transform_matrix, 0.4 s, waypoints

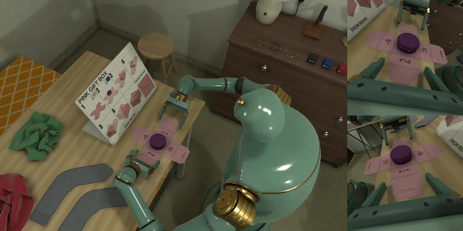R 499 -124 25, 3 82 -56, 100 -4 -1, 105. L 506 99 25, -4 -83 -56, -100 3 1, 105. Base. Camera 194 560 1226, 21 -51 -84, -90 -44 4
right matrix: 0.030 0.999 0.025 0.499 0.564 -0.038 0.825 -0.124 0.825 -0.010 -0.565 0.025; gripper: 0.105
left matrix: -0.007 -0.999 -0.036 0.506 -0.562 0.034 -0.826 0.099 0.827 0.014 -0.562 0.025; gripper: 0.105
base: 0.000 0.000 0.000

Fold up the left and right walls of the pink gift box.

right matrix: 0.029 0.999 0.025 0.498 0.564 -0.037 0.825 -0.125 0.825 -0.010 -0.565 0.013; gripper: 0.095
left matrix: -0.013 -0.999 -0.032 0.505 -0.563 0.034 -0.826 0.098 0.826 0.007 -0.563 0.012; gripper: 0.095
